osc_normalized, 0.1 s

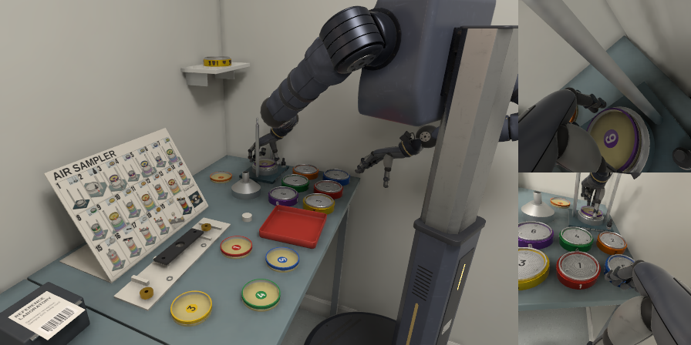R 213 -142 87, 12 37 -92, 99 -2 12, 96, tips 15 -12 123, 21 106 124, 4 106 125, -13 107 122, -28 104 102. L 625 7 57, 0 1 -100, -89 -45 -1, 96, tips 15 12 123, 24 -104 125, 6 -106 125, -10 -40 60, -22 -41 54. Camera -404 827 572, 73 -56 -40, -61 -79 -1

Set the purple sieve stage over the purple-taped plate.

[0.000, 0.000, 0.000, 0.000, 0.000, 0.000, -1.00, 0.000, 0.000, 0.000, 0.000, 0.000, 0.000, 0.000, 0.000, 0.000, 0.000, 0.000, 0.000, 0.000, 0.000, 0.000, 0.000, 0.000, 0.006, 0.000, 0.000, 0.000, -0.99, 0.000, 0.000, 0.000, 0.000, 0.000, 0.000, 0.000, 0.000, 0.000, 0.000, 0.000, 0.000, 0.000, 0.000, 0.000]
